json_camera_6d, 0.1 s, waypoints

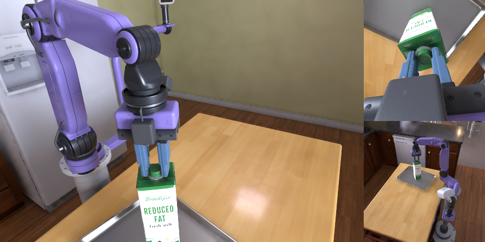R -49 85 424, 5 88 46, -99 0 11, 26. Camera 521, -6 -88 -46
{"arm": {"position": [-0.049, 0.085, 0.424], "rotation": [-0.097, 0.467, -0.879, -0.994, 0.003, 0.111], "gripper": 0.026}}

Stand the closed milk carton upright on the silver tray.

{"arm": {"position": [-0.048, 0.092, 0.428], "rotation": [-0.089, 0.467, -0.880, -0.995, 0.006, 0.103], "gripper": 0.000}}
